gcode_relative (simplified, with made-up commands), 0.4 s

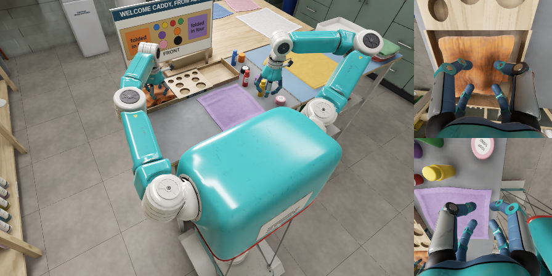R 314 -308 117, 1 0 -100, -69 72 0, 36, tips 0 -25 123, 25 0 123, 0 25 123, -25 0 123. L 625 62 44, 9 -4 -99, -70 -71 -3, 54, tips 0 34 123, 33 0 123, 0 -33 123, -34 0 123. Base. Camera -200 326 747, 52 -35 -78, -53 -85 2

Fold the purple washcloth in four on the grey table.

T1 G91 G1 X-0.2 Y-0.4 Z-12.4 A0.0 B0.0 C0.0 S36.1
T2 G91 G1 X-8.9 Y-6.0 Z23.0 A0.0 B0.0 C0.0 S52.4
T2 M100 (ring) 1.9 0.0 0.6
